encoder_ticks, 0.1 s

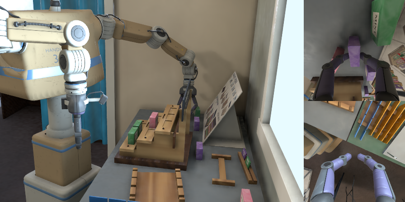R joints 106 40 -103 111 -84 7 -154, 373 -286 236, 3 -4 -100, 69 -72 5, 14, tips 0 -16 146, 0 15 147. L joints 73 65 -122 44 -42 41 -74, 318 611 46, 10 -25 -96, 93 36 0, 21, tips 0 20 146, 0 -18 146. Torso joints 591. Base. Camera 982 -922 638, -48 83 -30, 86 51 2
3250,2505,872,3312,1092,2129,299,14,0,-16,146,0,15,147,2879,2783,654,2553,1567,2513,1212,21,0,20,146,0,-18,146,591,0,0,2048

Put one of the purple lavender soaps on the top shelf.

3250,2505,872,3313,1092,2129,300,14,0,-15,147,0,15,147,2895,2792,651,2565,1554,2506,1205,5,0,7,141,0,2,138,591,0,0,2048
